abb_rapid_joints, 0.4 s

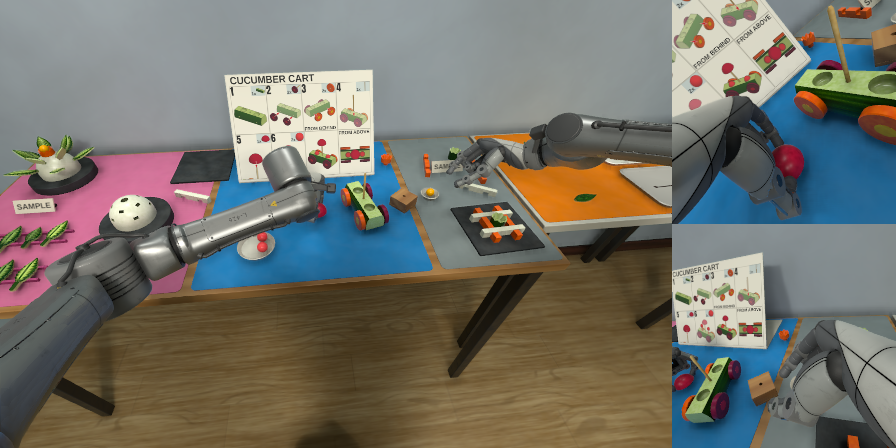R joints 71 83 -82 98 128 -21 20, 693 -345 137, 0 71 -71, 100 0 0, 17, tips 15 28 134, 17 74 135, 7 47 81, -11 44 71. L joints 59 25 -61 88 33 -68 59, 735 -16 17, 0 -7 -100, -97 26 -2, 25, tips 15 -21 122, 17 -77 124, 7 -47 71, -11 -44 63. Torso joints 677. Base. Camera 138 -10 557, 71 -6 -71, -9 -100 0
T_ROB_R: MoveAbsJ [70.7,82.6,-81.8,97.8,128.3,-21.0,20.1], vmax, fine, tool0;
T_ROB_R: g_MoveTo 16.9;
T_ROB_R: Set_thumb [14.7,27.5,134.4];
T_ROB_R: Set_index [16.7,74.0,135.4];
T_ROB_R: Set_middle [7.1,47.1,80.6];
T_ROB_R: Set_ring [-10.7,43.6,70.8];
T_ROB_L: MoveAbsJ [58.8,24.9,-61.3,87.6,33.3,-67.6,58.8], vmax, fine, tool0;
T_ROB_L: g_MoveTo 24.9;
T_ROB_L: Set_thumb [14.8,-21.1,122.3];
T_ROB_L: Set_index [17.2,-77.5,123.5];
T_ROB_L: Set_middle [6.9,-46.9,70.9];
T_ROB_L: Set_ring [-11.0,-44.2,63.0];
Set_torso [677.4];
Set_base [0.0,0.0,0.0];

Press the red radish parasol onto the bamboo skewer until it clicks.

T_ROB_R: g_MoveTo 16.5;
T_ROB_R: Set_thumb [15.2,27.4,134.4];
T_ROB_R: Set_index [16.7,74.2,135.3];
T_ROB_R: Set_ring [-10.7,43.5,70.9];
T_ROB_L: MoveAbsJ [65.6,24.1,-58.3,89.7,39.9,-73.3,56.0], vmax, fine, tool0;
T_ROB_L: g_MoveTo 10.1;
T_ROB_L: Set_thumb [14.8,-26.9,121.7];
T_ROB_L: Set_index [17.9,-72.1,122.3];
T_ROB_L: Set_middle [6.9,-47.9,69.8];
T_ROB_L: Set_ring [-11.0,-46.2,62.0];
Set_base [0.0,-0.1,0.0];
